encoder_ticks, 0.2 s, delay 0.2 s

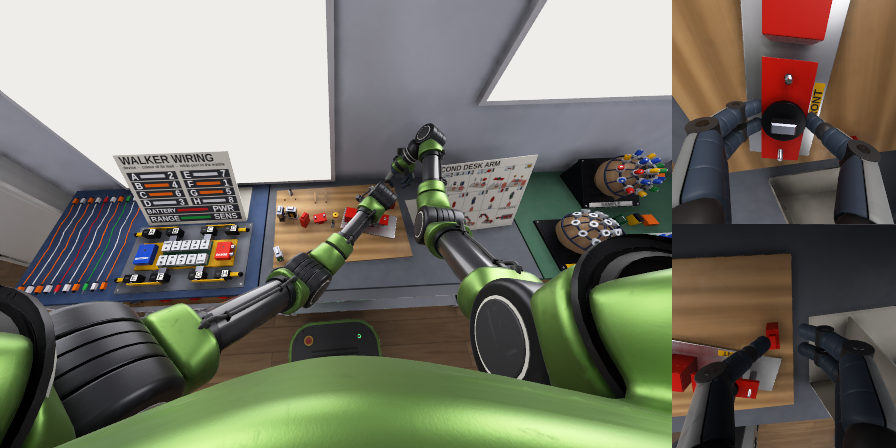R joints 14 41 54 35 -103 79, 684 -316 842, 1 -7 -100, 5 -100 7, 29, tips 0 -24 145, 12 23 146, -12 23 146. L joints -44 33 58 -19 -57 -148, 565 -202 790, -2 1 -100, 95 -30 -2, 43, tips 0 30 145, 12 -30 146, -12 -30 147. Torso joints 595. Base. Camera 101 -8 1583, 49 -4 -87, -8 -100 0
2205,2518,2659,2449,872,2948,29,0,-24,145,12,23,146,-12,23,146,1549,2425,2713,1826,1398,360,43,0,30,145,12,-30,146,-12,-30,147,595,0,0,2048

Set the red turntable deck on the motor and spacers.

2205,2519,2657,2449,873,2948,30,0,-24,145,12,23,147,-12,23,146,1549,2425,2713,1827,1397,360,45,0,32,145,12,-32,146,-12,-32,147,595,0,0,2048
